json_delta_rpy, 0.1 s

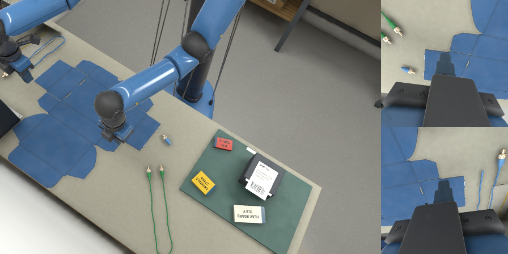R 623 -247 923, 0 0 -100, 12 -99 0, 0. L 574 153 923, 0 0 -100, 12 -99 0, 0. Base. Camera 758 468 1754, -41 -18 -89, -62 77 13

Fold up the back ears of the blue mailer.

{"right": {"position": {"x": 0.2, "y": -0.2, "z": -5.4}}, "left": {"position": {"x": 0.3, "y": 0.2, "z": -5.5}}, "base": {"forward": 0.4, "left": -0.3, "turn_left": 0.0}}
